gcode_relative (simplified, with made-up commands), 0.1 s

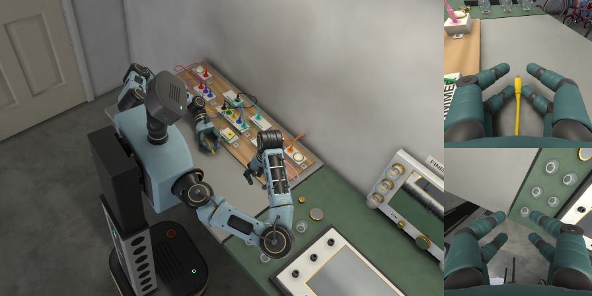R 317 -237 301, 0 0 -100, 58 -82 0, 31, tips 19 -24 131, 19 24 131, -19 24 131, -19 -24 131. L 375 136 28, -14 -92 -36, -99 14 0, 22, tips 19 19 131, 19 -19 131, -19 -11 129, -19 11 129. Base. Camera -298 -793 1500, 38 49 -79, 84 -54 7

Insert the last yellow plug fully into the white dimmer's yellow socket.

T2 G91 G1 X0.1 Y0.2 Z2.3 A0.2 B-0.1 C0.2 S22.4
